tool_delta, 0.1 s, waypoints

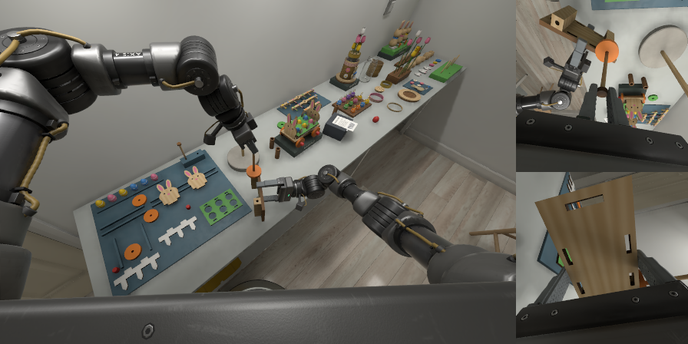R 6 631 365, -99 0 -11, 0 -100 -1, 99. L -17 445 422, 35 93 12, -37 1 93, 17. Base. Camera 749, 0 81 59, 100 0 0

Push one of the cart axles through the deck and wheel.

R501501500500500500490 L504500511499500500492 B500500500
